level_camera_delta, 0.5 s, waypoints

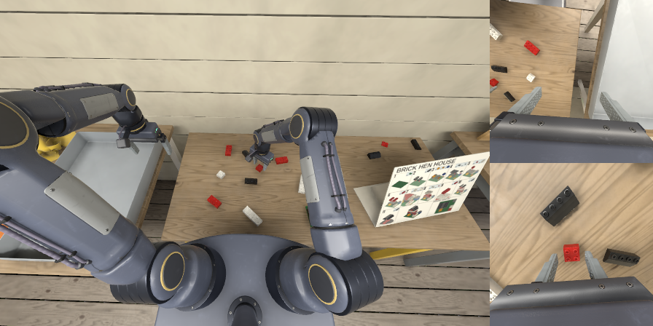R 79 794 511, 0 100 0, -76 0 64, 50. L -333 528 401, 0 100 0, -100 0 2, 110. Base. Camera 835, 0 83 55, 100 0 0

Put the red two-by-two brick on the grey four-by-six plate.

R500521500500500500499 L500500500 B500500500
